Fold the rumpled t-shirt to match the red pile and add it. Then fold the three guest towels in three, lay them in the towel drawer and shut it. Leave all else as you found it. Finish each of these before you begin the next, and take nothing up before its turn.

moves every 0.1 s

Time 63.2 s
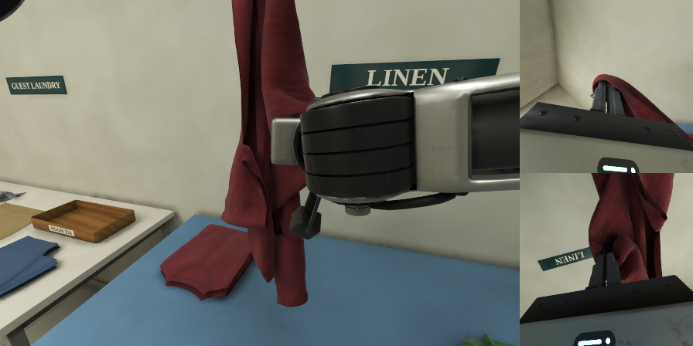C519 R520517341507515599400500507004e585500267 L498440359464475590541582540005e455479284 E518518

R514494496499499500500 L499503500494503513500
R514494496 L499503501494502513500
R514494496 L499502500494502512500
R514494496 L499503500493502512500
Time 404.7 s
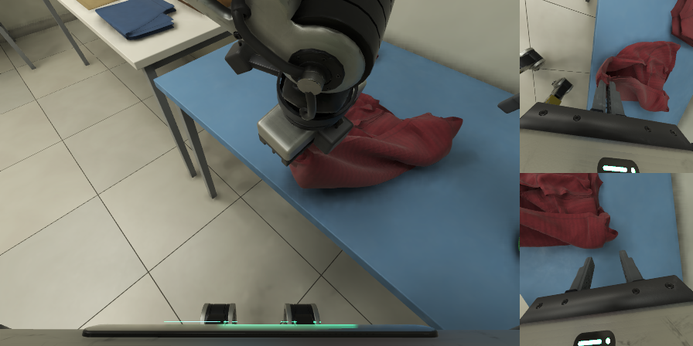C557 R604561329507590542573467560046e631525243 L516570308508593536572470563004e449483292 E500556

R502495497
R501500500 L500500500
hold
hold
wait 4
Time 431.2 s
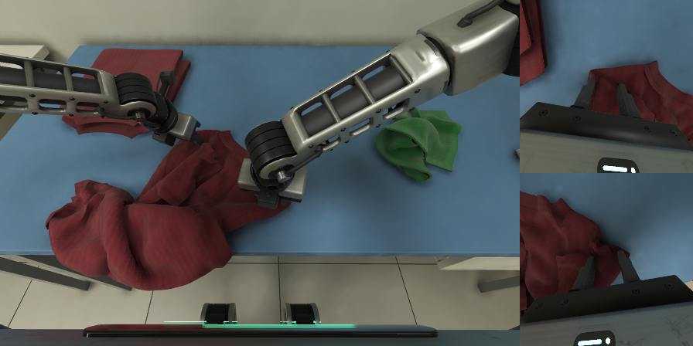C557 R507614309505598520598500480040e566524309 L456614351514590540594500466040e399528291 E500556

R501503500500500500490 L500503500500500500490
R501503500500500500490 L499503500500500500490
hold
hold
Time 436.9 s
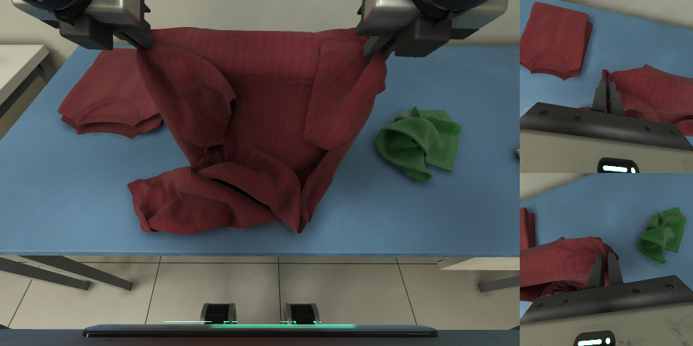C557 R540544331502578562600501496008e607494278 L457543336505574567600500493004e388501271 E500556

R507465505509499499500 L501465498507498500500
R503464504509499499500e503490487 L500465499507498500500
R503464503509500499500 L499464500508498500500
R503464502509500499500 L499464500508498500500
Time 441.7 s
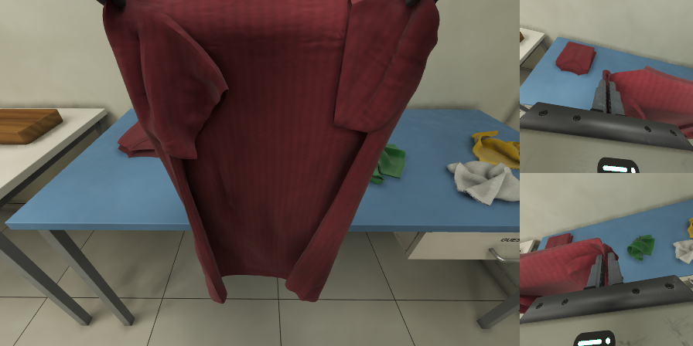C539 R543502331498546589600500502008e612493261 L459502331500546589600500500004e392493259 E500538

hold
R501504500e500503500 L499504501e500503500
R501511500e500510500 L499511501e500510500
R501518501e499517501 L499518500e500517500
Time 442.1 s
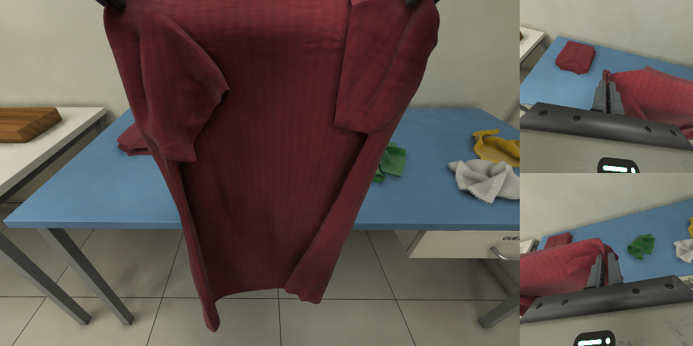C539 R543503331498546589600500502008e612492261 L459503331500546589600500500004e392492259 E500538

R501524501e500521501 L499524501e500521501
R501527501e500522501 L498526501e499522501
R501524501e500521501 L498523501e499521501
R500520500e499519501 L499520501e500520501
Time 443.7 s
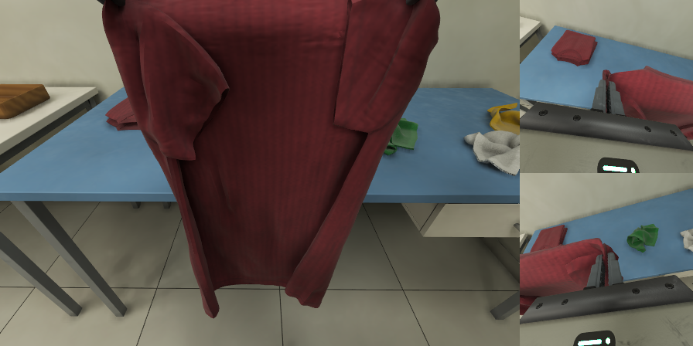C539 R543502331498546589600500502008e612493261 L459502331500546589600500500004e392493259 E500538

R501509511499501500500 L499509512499499501500
R502517522498501500500 L499516523498499501500
R502520528498501499500 L499520528498500500500
R502519526498501499500 L498519527498500500500
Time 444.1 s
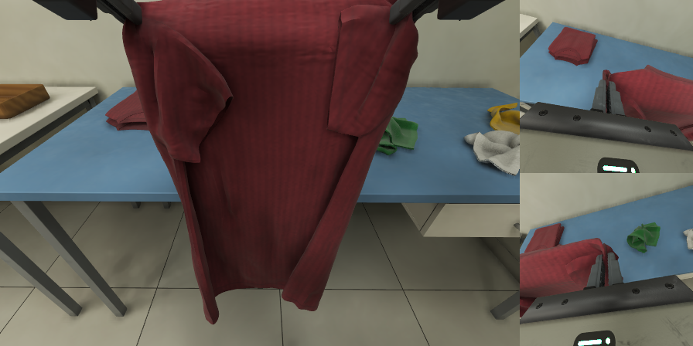C539 R544509340499548587600500501008e610494265 L459509340500548587600500500004e393495263 E500538

R502518525 L498518526
R502519526498501500500 L499519527499499501500
R502520526e495504512 L499519527498499501500e506504512
R502519526498501500500e495504511 L498519527e507504511
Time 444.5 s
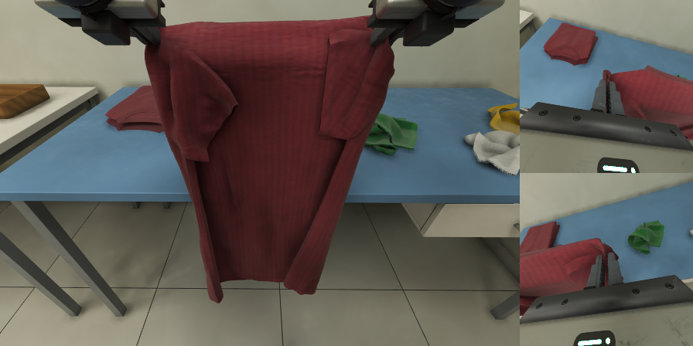C539 R544516351499551586600500501008e608497271 L459516351500551586600500500004e395497269 E500538

R503518526e494505512 L498519526498499500500
R502519526498501500500 L498519527
R502520526 L498519527499500501500
R502520525499501499500 L498519526498500501500
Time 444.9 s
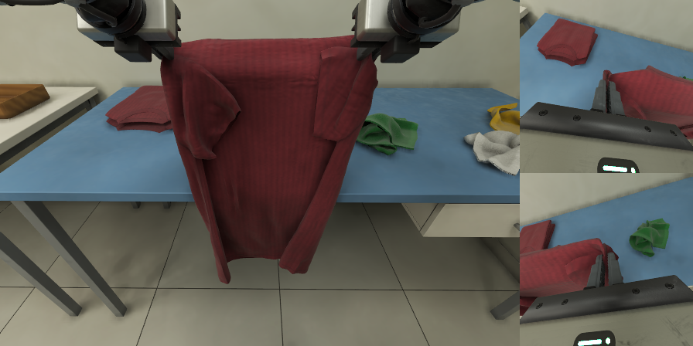C539 R544524363500553585600500500008e605499276 L458524362500553585600500500004e398500275 E500538

R502520524498501499500 L498520525498499501500
R503522524 L498522525
R502523524498500500500 L498524524499499501500
R502523523 L497524524498499501500
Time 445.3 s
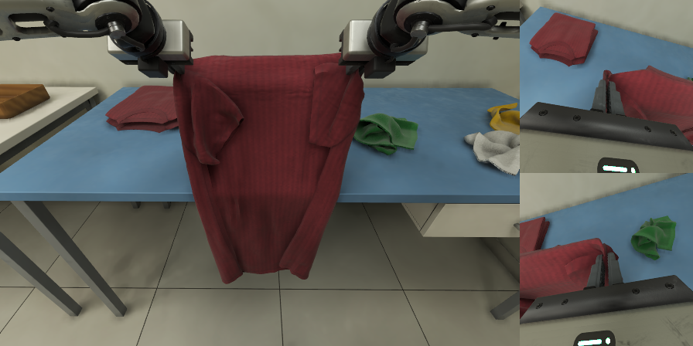C539 R544533373500555583600500501008e602503282 L458533373500555584600500500004e402504281 E500538

R502523523498501500500e491507512 L497523524498500501500e510507512
R502523523e489507513 L498523524498500501500
R502523523499501500500e489509513 L498523523
R503523524498501500500 L498523523499499500500
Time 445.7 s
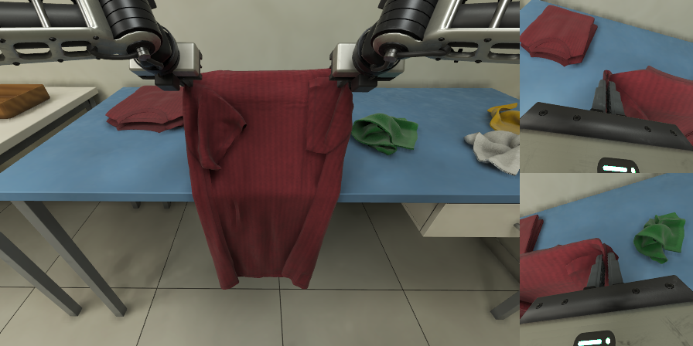C539 R544542383500557582600500500008e597507288 L458542383500557582600500500004e406507286 E500538

R502523523 L497523524498499500500
R502523523498500499500 L497523524498499501500
R503524523 L497523523
R502524523499501500500 L497524523498499501500
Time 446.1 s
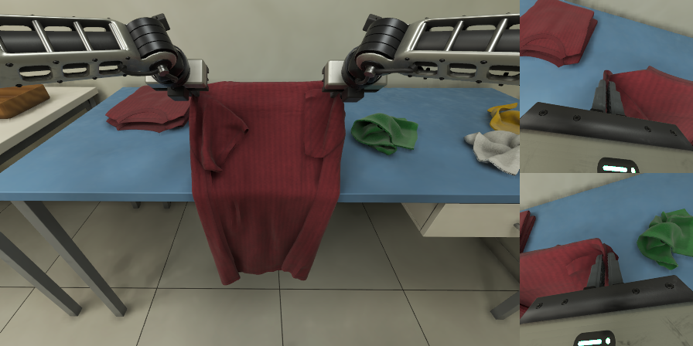C539 R544552393500559581600500501008e592512293 L458552393500559581600500500004e412513292 E500538

R502523523498501500500 L497524524
R503523523 L497523524498500501500
R503523523499501499500 L497523523
R502521522498501499500 L497521522499499501500
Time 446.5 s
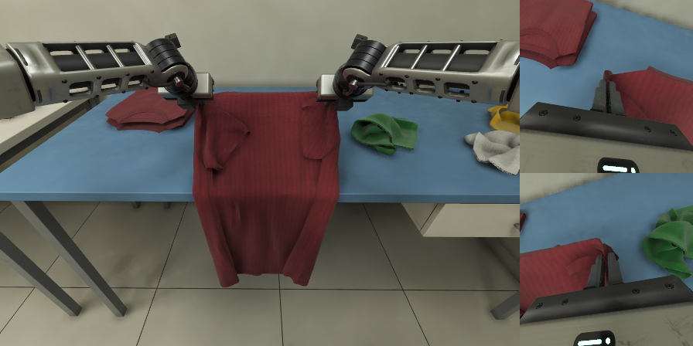C539 R544561403500561579600500500008e585518299 L458561403500561579600500500004e420520297 E500538

R502513514499501500500 L497514514
R502505504
R502501500
hold
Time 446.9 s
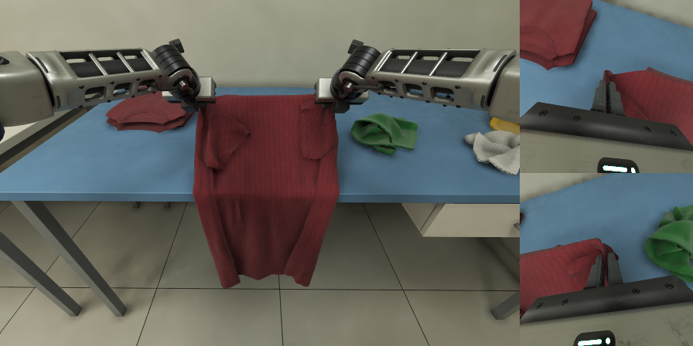C539 R544563405500562579600500500008e581521301 L458563405500562579600500500004e423523299 E500538

hold
E500508
E500528
E500549
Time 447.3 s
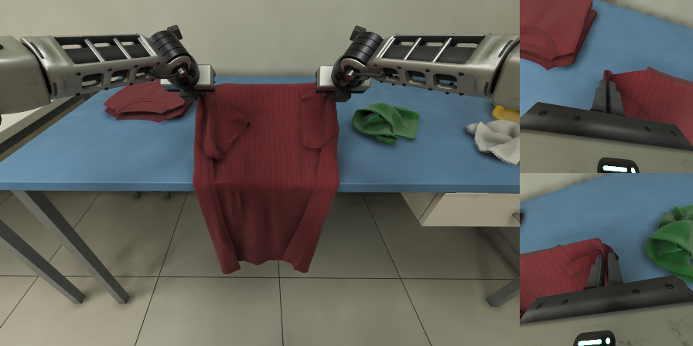C541 R544563406500562579600500500008e581520301 L458562406500562579600500500004e423522299 E500540

L496502501 E500556
E500542
hold
hold
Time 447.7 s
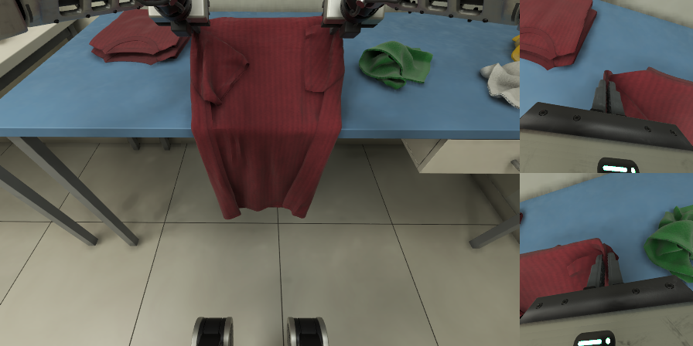C552 R544558408500562579600500500008e581516303 L458558408500562579600500500004e423518302 E500552

hold
hold
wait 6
B505500500
B514500500
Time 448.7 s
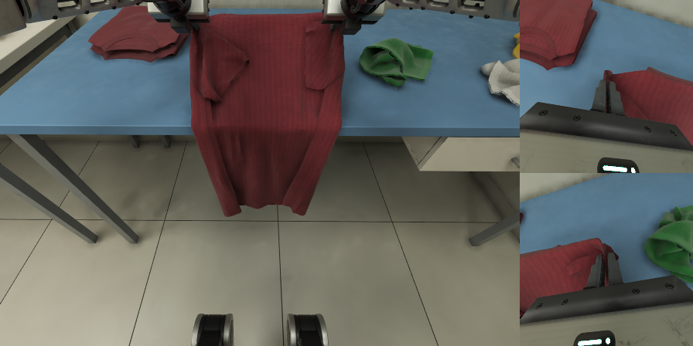C552 R544558408500562579600500500008e581516303 L458558408500561579600500500004e423517302 E500552

B525500499
B535500499
B544500499
B551500499
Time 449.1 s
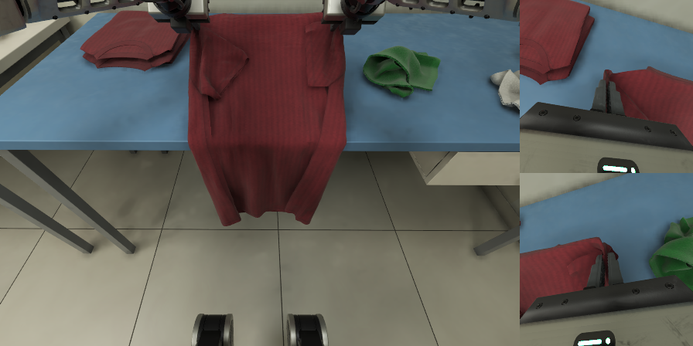C552 R544558408500562579600500500008e581516303 L458558408500562579600500500004e423517302 E500552

B557500498
B561500498
B564500498
B565500498
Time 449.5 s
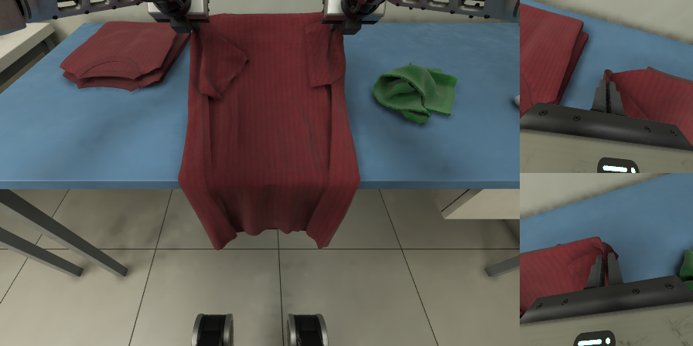C553 R544558408500562579600500500008e581516307 L458558408500562579600500500004e423517306 E500552

B564500498
B562500498
B557500499
B551500499
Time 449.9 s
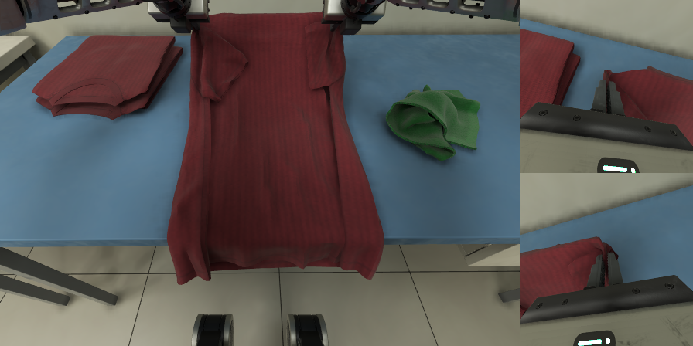C553 R544558408500562579600500500008e581516303 L458558408500562579600500500004e423517302 E500552

B544500499
B536500499
B526499499
B515500499
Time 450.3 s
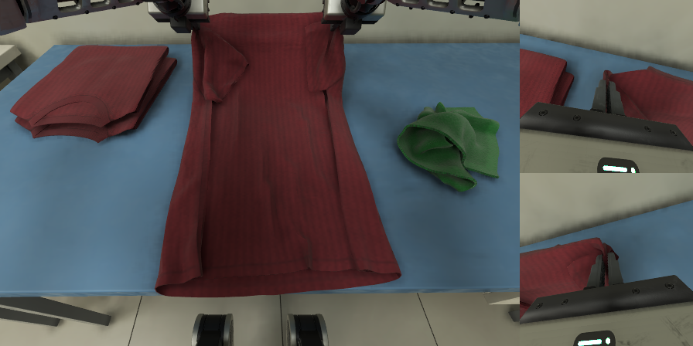C553 R545559408500562579600500500008e582516303 L458558408500562579600500500004e424517301 E500552

hold
hold
hold
hold
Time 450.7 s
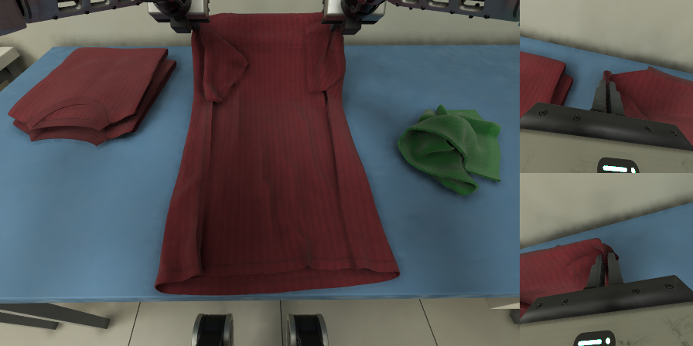C552 R544558408500562579600500500008e581516303 L458558408500562579600500500004e423517302 E500552

hold
hold
R500500500500500500500 L500500500500500500500
hold
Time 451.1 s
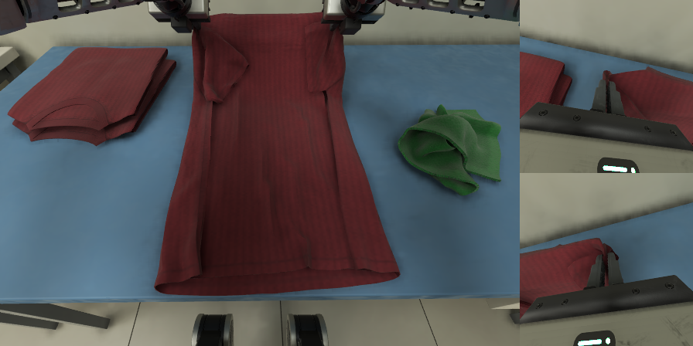C553 R544558408499562579600500501008e581516303 L459558408501562579600499500004e423517302 E500552

hold
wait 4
R501511502 L497512502499499501500
R501521504499500499500 L497522504
R501527505498500499500 L498527505498499501500
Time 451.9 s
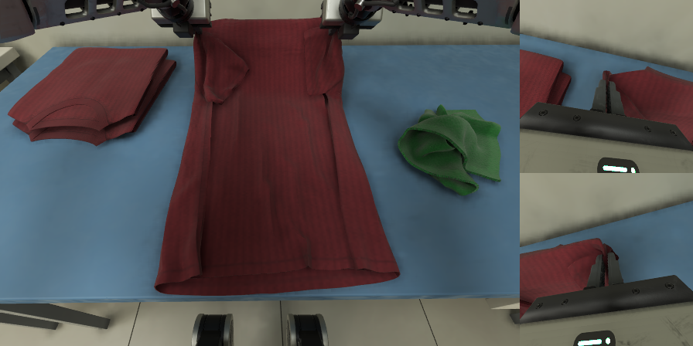C553 R544562409499562578600500501008e580518304 L459562409501562578600499500004e425520302 E500552

R501526504498500500500 L497526505
R502525504 L497526504499499501500
R501525504499500500500 L497526504498499501500
R501523503498500500500 L497523503
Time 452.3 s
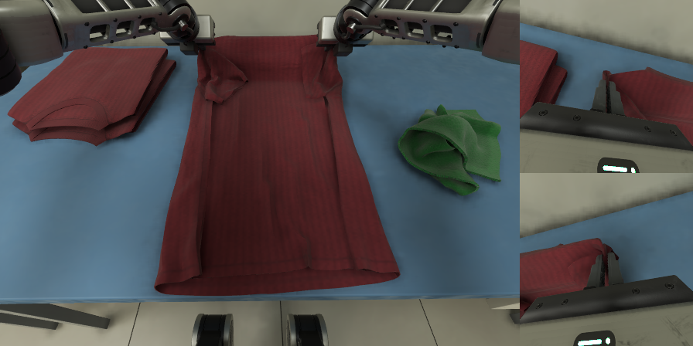C553 R544573410499564577600500502008e578524305 L459573411500564577600499501004e428526304 E500552

R501519501 L497519501499499501500
R501517501498501499500 L497518501498499501500
R501517501498501499500 L497518501
R501517501498500500500 L497518501498500501500
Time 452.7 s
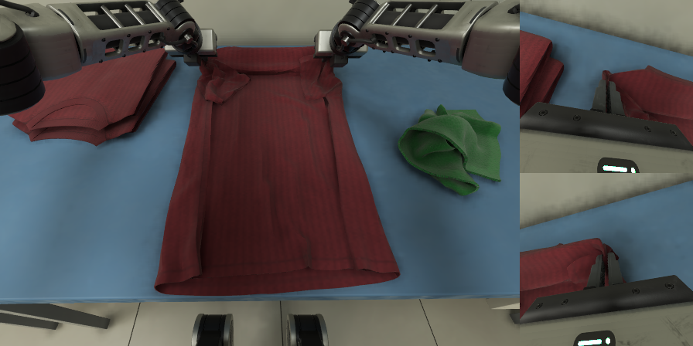C553 R544580411499566575600500502008e575528306 L459580411500566575600499501004e431530305 E500552

R500515500 L498516501
R493506499499499500500 L504507500499501501500
R486495499499498499500 L509497499500502501500
R482489499500497499500 L512492498500503501500
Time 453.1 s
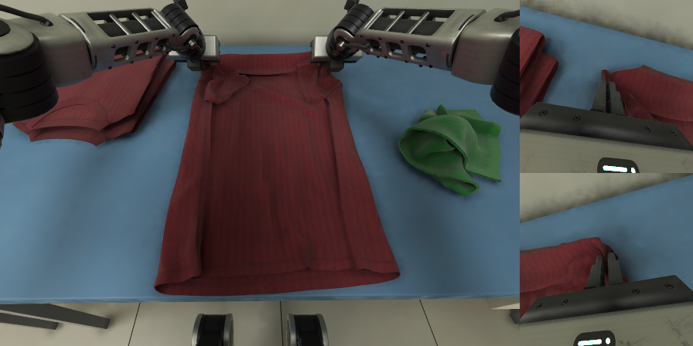C553 R541582411497567574600500504008e573529307 L461582411501567574600500499004e433531305 E500552

R481488499500496500500 L514492498500504500500
R481488499500496500500 L515491499500504500500
R481489499500496500500 L515491499500504500500
R482496499500496501500 L513497499500504500500
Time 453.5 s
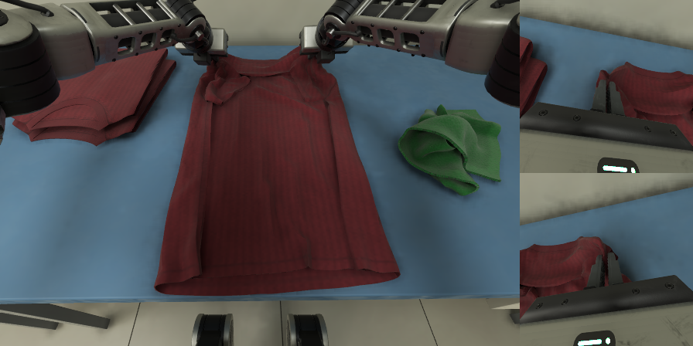C553 R533576411493567574600499510008e570527307 L467578411505567574600500494004e435530305 E500552

R483503500500497501500 L512504500500503500500
R483507500500497500500 L512507500500503500500
R483507500500497500500 L512506499500503500500
R484507499500497500500 L511505500500503500500
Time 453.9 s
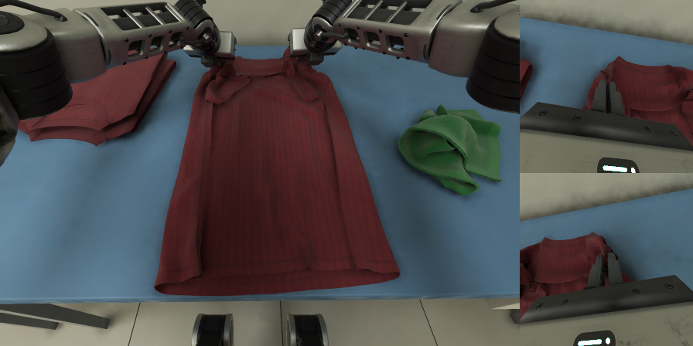C553 R527578410490567574599500514008e566529308 L472580411508567574599500489004e437531306 E500552

R484507499500497500500 L512505500500503500500
R484507500500497500500 L513506499500503500500
R484507500500497500500 L511506500500502500500
R490504500 L507503500
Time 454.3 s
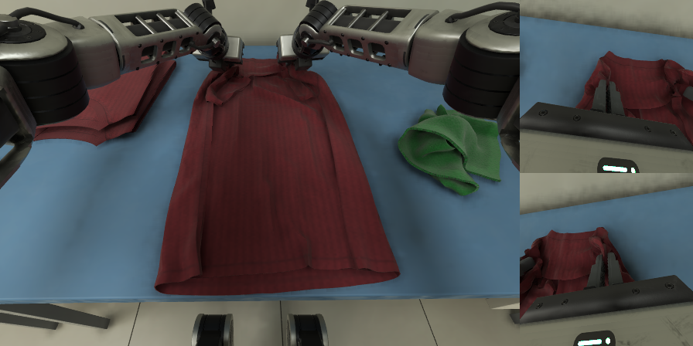C553 R519581410487567573598500518008e561531308 L477582411511567573599500485004e441533306 E500552

hold
hold
hold
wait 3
R502500500 L498500500
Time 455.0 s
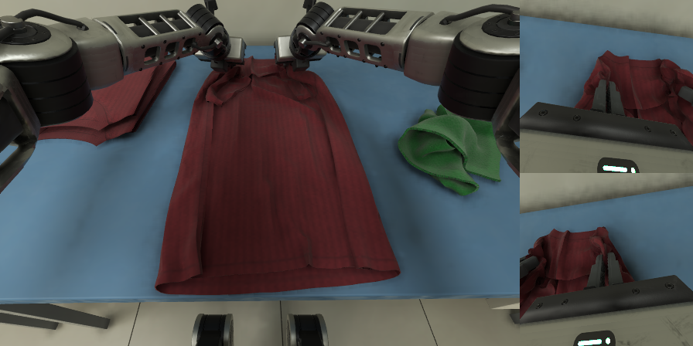C553 R518582410486567573598500519008e561532308 L478583411511567573599500485004e442533306 E500552

R513497503501502500500 L490497503501498500500
R525494506502504500500 L481494505502496499500
R531492506502506501500 L476492506502495499500
R530493506502506501500 L477493505502495500500
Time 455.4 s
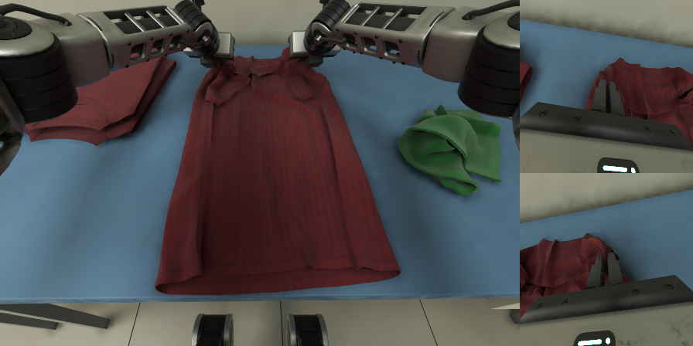C553 R527579412490565575599500513008e566530308 L471580412508565575599500490004e438532306 E500552

R526499505501505500500 L481499504501495500500
R521506503500504500500e505500500 L485505503500495500500
R519510502500504500500 L486508503500496500500
R519509502501504499500 L486508502500496500500
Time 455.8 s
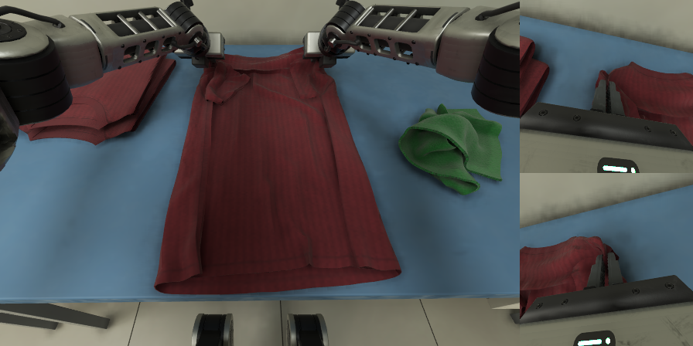C553 R538581414496564577600500505008e569530307 L463581414502565576600500497004e436533305 E500552

R519509502500503499500 L486507502500496500500
R518508502500503500510 L487507502500496500513
R511505501 L491504502
R505502501500501500500
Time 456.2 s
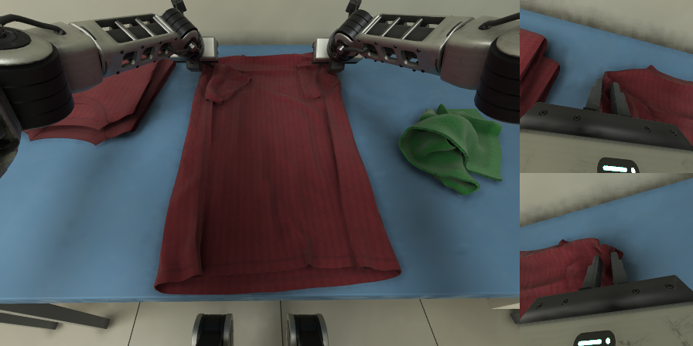C553 R544584415498564577600500502018e571532307 L458584414499565576600500502017e436534305 E500552

R500500500 L500500500
hold
hold
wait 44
R500500500500500500518 L500500500500500500517
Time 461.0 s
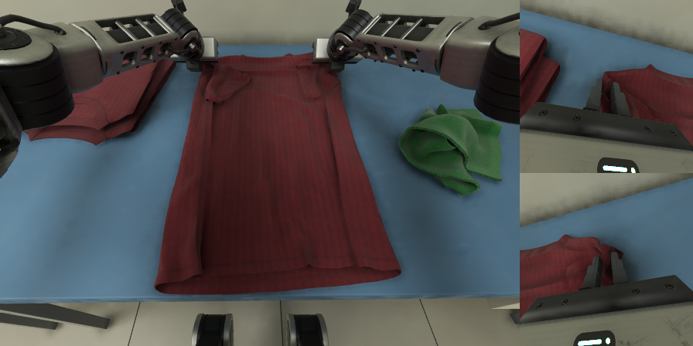C553 R544584415499564577600500502018e570532307 L458584414499565576600500502017e436534305 E500552

hold
hold
hold
hold
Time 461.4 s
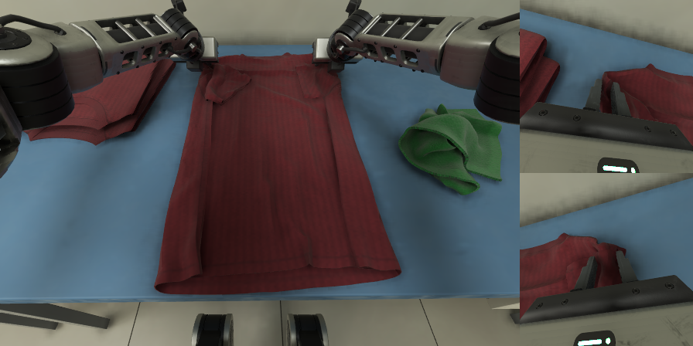C553 R544584415499564577600500502036e570532307 L458584414499565576600500502031e436534305 E500552

hold
R500498499 L500499499
R501491493499500500500 L499491493e488486500
R502484486498500500500 L498483486498500501500
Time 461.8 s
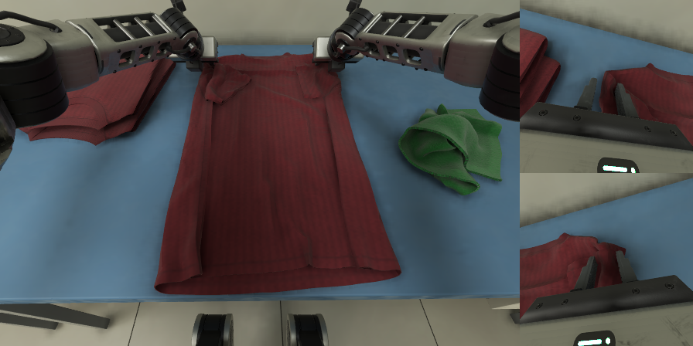C553 R544583413499565576600500502036e573530307 L458583413499565576600500502034e434532305 E500552

R503480483498500500500 L497479483
R504480482497500500500 L496480482497500500500
R507477479496500500500 L492477478496500500500
R511474475495500500503 L488474474495500500503
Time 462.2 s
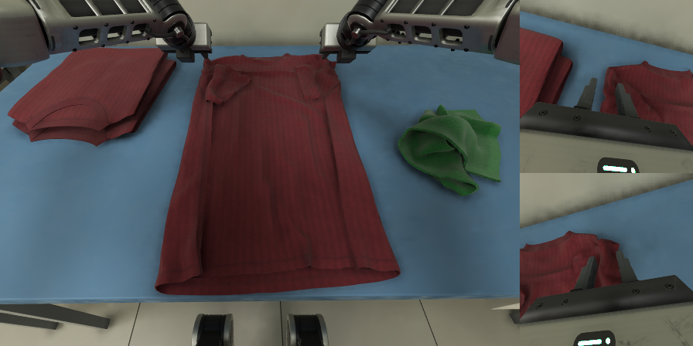C553 R547573405499568574600500502036e583522303 L456573404498568573600501502034e422523302 E500552

R514472473494500500500 L486472472494500499500
R514472473494500500500 L486472472494500499500
R513473473494500500500 L486472473494500500500
R514473473493500500500 L486473473493501500503
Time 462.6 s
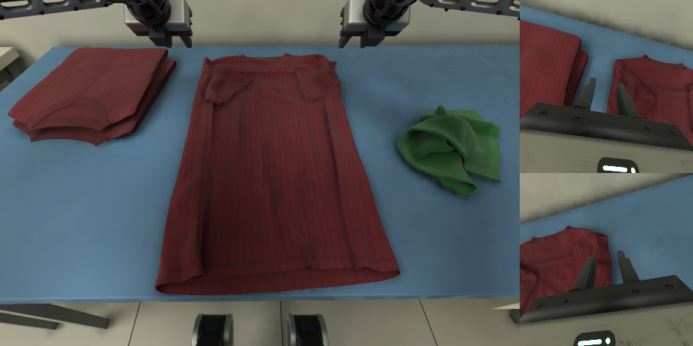C553 R553561393499573568600500502039e594513297 L450561392499574568600500502037e410514295 E500552

R514473474493500500500 L486473472493501500500
R513474476494500500500 L487474474494500500500
R508484485 L493484484
L498495495
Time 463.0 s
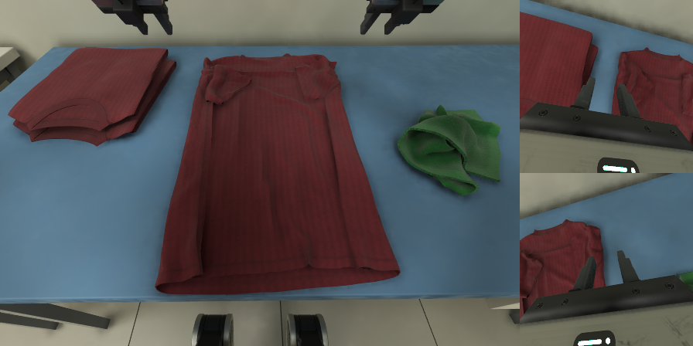C552 R558550384499578562600500502039e601508291 L445551382499578562600500502040e403509289 E500552

R500501500499500500500
hold
R498502501 L503502501500501500497
R488512507500499500500 L516512504500505500500
